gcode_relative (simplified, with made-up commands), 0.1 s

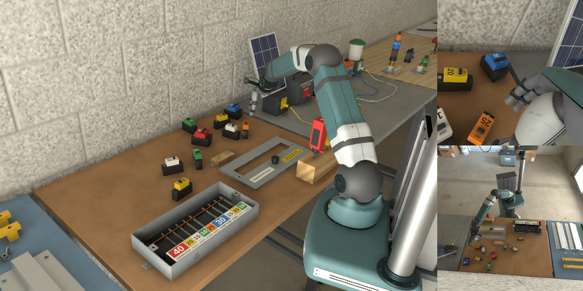R 516 -522 920, 21 15 -97, 32 -94 -8, 58, tips 15 11 124, 21 83 125, 4 83 125. Base. Camera 89 872 1588, 33 -80 -50, -92 -39 2

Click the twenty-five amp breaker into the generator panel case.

G91 G1 X4.7 Y1.7 Z-5.8 A-0.8 B-0.8 C0.2 S57.7
